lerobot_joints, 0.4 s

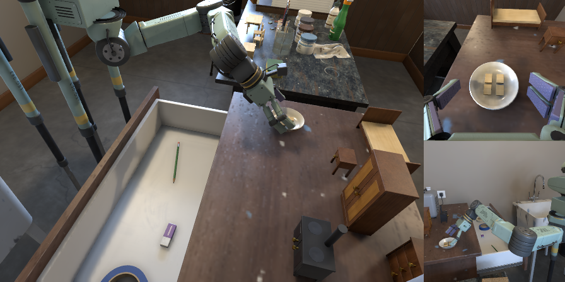R joints -33 102 81 107 -58 -89 98, 837 -152 208, 72 11 -68, 14 -99 0, 120. Torso joints 563. Camera 738 -736 658, -13 68 -72, 97 23 4
{"j1.pos": -32.8, "j2.pos": 102.4, "j3.pos": 80.5, "j4.pos": 106.9, "j5.pos": -58.1, "j6.pos": -89.5, "j7.pos": 98.0, "grip.pos": 100, "t1.pos": 563.0}

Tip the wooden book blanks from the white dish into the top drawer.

{"j1.pos": -32.5, "j2.pos": 101.4, "j3.pos": 81.7, "j4.pos": 105.6, "j5.pos": -56.7, "j6.pos": -87.9, "j7.pos": 98.6, "grip.pos": 100, "t1.pos": 563.1}
